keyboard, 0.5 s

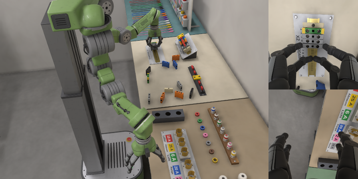R -21 914 603, 0 100 0, 95 0 30, 126, tips 18 -74 147, 18 74 147, -18 74 147, -18 -74 147. L 83 1005 1659, 0 100 3, 100 -1 9, 50, tips 18 31 144, 18 -35 145, -18 -7 140, -18 7 140. Base. Camera 1057, -5 65 76, 100 7 0

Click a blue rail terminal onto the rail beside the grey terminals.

R> s1 L> d24 r27 s98 e16 z40 thumb 1 23 3 index 0 -22 2 middle 0 -41 7 ring 0 41 7
